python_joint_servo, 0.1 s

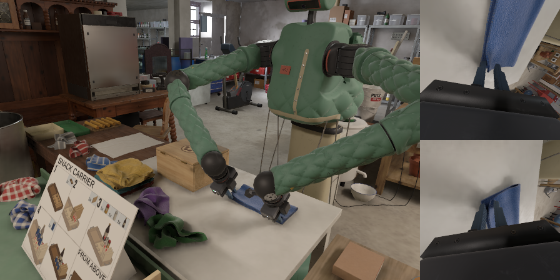R joints 79 11 -111 84 -68 81 -31, 623 103 27, -57 -8 -82, -81 -12 57, 18. L joints 85 52 -121 102 110 -76 -40, 590 319 27, -57 -9 -82, -81 -12 57, 18. Torso joints 786. Camera 1325 798 616, -60 -72 -35, -77 63 2
right.servo_j([1.371, 0.199, -1.942, 1.471, -1.180, 1.420, -0.535])
right.gripper.move(0.018)
left.servo_j([1.480, 0.906, -2.106, 1.774, 1.912, -1.332, -0.704])
left.gripper.move(0.018)
torso.move(0.786)

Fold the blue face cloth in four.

right.servo_j([1.380, 0.198, -1.934, 1.464, -1.171, 1.433, -0.539])
left.servo_j([1.491, 0.908, -2.096, 1.771, 1.921, -1.351, -0.706])
